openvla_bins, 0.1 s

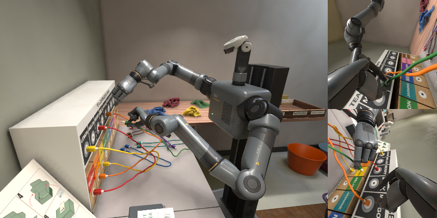R -231 -39 852, -66 69 28, -14 25 -96, 12, tips 17 26 124, 25 67 125, 6 43 74, -13 40 67. L -162 65 817, -83 40 39, 14 82 -55, 1, tips 15 -34 123, 25 -59 125, 6 -45 63, -14 -43 57. Base. Camera 567, 1 -94 -33

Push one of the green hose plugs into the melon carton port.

128 128 128 128 128 128 34 128 128 128 128 128 128 128 128 128 128 128 128 122 145 133 118 124 119 0 128 128 128 128 128 128 128 128 128 128 128 128 128 128 128
